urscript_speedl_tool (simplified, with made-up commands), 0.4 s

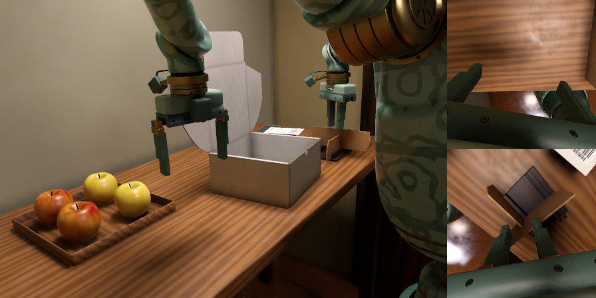R 323 247 1013, -1 100 0, -34 -1 94, 32. L -63 195 589, 0 100 0, 81 0 58, 110. Base. Camera 352, -2 29 96, 100 6 0

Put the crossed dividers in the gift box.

right: speedl(in_tool([0.008, -0.025, 0.035, 0.01, -0.01, -1.14]), a=5)
right: rq_move(181)
left: speedl(in_tool([0.000, 0.000, 0.000, 0.00, 0.00, 0.00]), a=5)
left: rq_move(0)
set_base([0.000, 0.000, 0.000])
